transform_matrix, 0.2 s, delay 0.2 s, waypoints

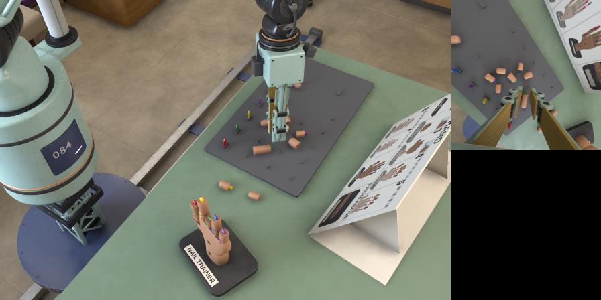R 615 291 75, 10 -15 -98, 69 -70 18, 23. Base. Camera 972 -414 968, -37 51 -78, 84 55 -5
matrix: 0.713 0.694 0.100 0.615 0.700 -0.698 -0.151 0.291 -0.035 0.178 -0.983 0.075; gripper: 0.023
base: 0.000 0.000 0.000

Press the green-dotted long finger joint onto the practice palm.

matrix: 0.714 0.693 0.103 0.618 0.699 -0.698 -0.155 0.285 -0.035 0.183 -0.983 0.043; gripper: 0.020
